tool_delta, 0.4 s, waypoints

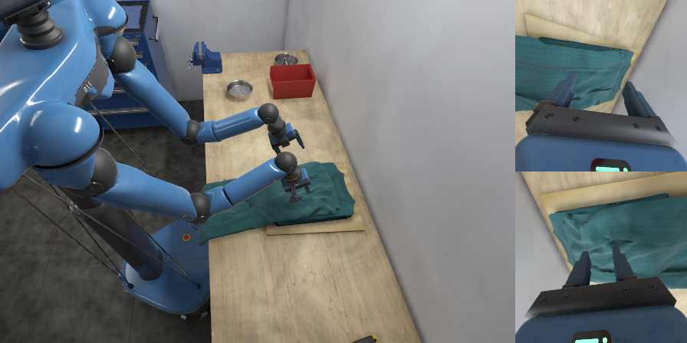R 195 947 590, 37 92 10, -91 39 -15, 41. L 162 904 763, 47 88 1, 87 -46 19, 85. Base. Camera 1991, 2 81 58, 100 -3 0

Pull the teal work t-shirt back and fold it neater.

R526492475505498502525 L500500500 B500500500
